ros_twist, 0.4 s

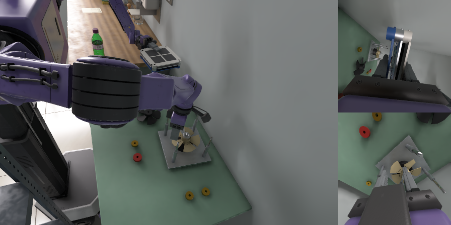R 502 -249 132, -1 -1 -100, 51 86 -1, 44. L 529 209 203, 44 -90 -1, 1 -1 100, 36. Base. Camera 288 -655 696, 27 64 -71, 96 -27 13

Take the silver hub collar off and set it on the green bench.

right_twist: {linear: {x: 0.087, y: 0.008, z: -0.009}, angular: {x: 0.00, y: 0.00, z: 0.00}}
right_gripper: {position: 0.044}
left_twist: {linear: {x: 0.000, y: 0.000, z: 0.000}, angular: {x: 0.00, y: 0.00, z: 0.00}}
left_gripper: {position: 0.000}
cmd_vel: {linear: {x: 0.000, y: 0.000}, angular: {z: 0.000}}
